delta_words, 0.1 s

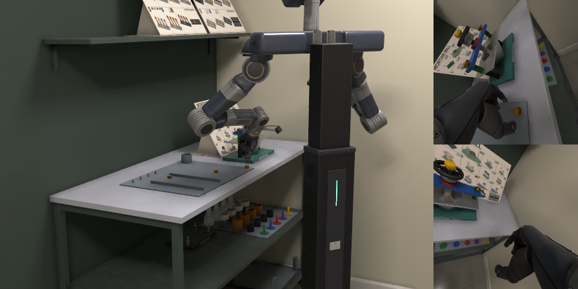R 473 432 2800, -1 100 0, -37 0 93, 28, tips 15 17 125, 15 76 126, 6 44 74, -10 40 66, -22 39 60. L 132 590 2578, -26 97 -2, 5 -1 -100, 29, tips 15 -16 125, 15 -77 125, 6 -43 74, -10 -41 66, -21 -39 60. Base. Camera 644, 0 20 98, 100 1 0

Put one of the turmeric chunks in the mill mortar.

R right 0 close 1t500500500m500500500r500500500l500500499 L down 2 tipaway 0 close 1t500497500i500502500m500500500r500500499l501500499 B500500500
